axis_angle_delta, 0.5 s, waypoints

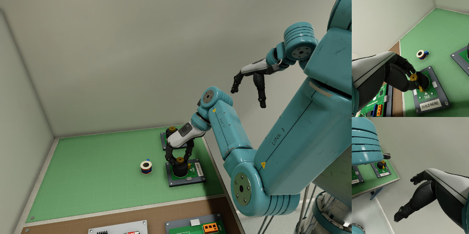R 345 27 1081, 0 0 -100, 100 0 0, 96, tips 15 -12 123, 21 106 124, 4 106 125. L 371 273 922, 0 0 -100, -20 -98 0, 21, tips 15 -26 125, 24 -64 125, 7 -61 126. Base. Camera -52 565 1434, 69 -45 -56, -56 -83 -1

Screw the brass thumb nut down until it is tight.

right position: 0.0 0.0 0.0
left position: 0.0 0.0 -0.1; rotation: 0.00 0.00 -1.00 52.7; gripper: 0.4; thumb: 0.0 -0.4 -0.1; index: -0.1 0.6 0.0; middle: 0.0 0.5 -0.1
base: 0.0 0.0 0.0
